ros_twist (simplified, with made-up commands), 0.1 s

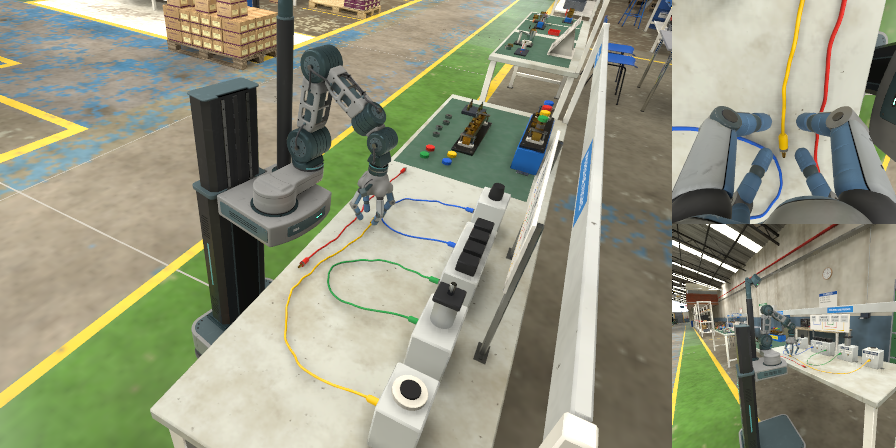R 326 176 56, 0 0 -100, -83 55 0, 50, tips 0 -34 157, 35 0 158, 0 34 157, -35 0 158. Base. Camera 919 -820 866, -47 65 -60, 77 64 8

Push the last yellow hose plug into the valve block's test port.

twist: {linear: {x: 0.010, y: -0.004, z: -0.070}, angular: {x: -0.01, y: 0.01, z: 0.10}}
gripper: {position: 0.043}
thumb: {thumb_x: 0.000, thumb_y: 0.050, thumb_z: 0.000}
index: {index_x: -0.051, index_y: 0.000, index_z: 0.001}
middle: {middle_x: 0.000, middle_y: -0.058, middle_z: 0.001}
ring: {ring_x: 0.058, ring_y: 0.000, ring_z: 0.008}
cmd_vel: {linear: {x: 0.000, y: 0.000}, angular: {z: 0.00}}
